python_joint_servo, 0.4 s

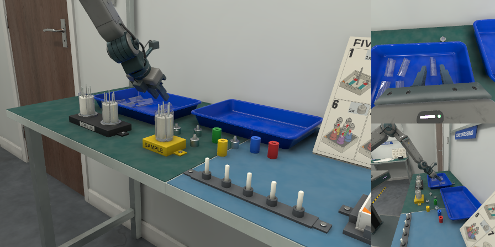R joints -27 56 -13 97 -27 -18 -146, 713 214 60, 65 23 -72, 33 -94 -1, 33. Torso joints 571. Base. Camera 210 -678 304, 53 79 -31, 83 -56 2
arm.servo_j([-0.480, 0.970, -0.234, 1.688, -0.475, -0.306, -2.540])
arm.gripper.move(0.033)
torso.move(0.571)
base.move(0.000, 0.000, 0.000)

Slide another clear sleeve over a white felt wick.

arm.servo_j([-0.477, 0.989, -0.233, 1.684, -0.444, -0.326, -2.566])
torso.move(0.573)
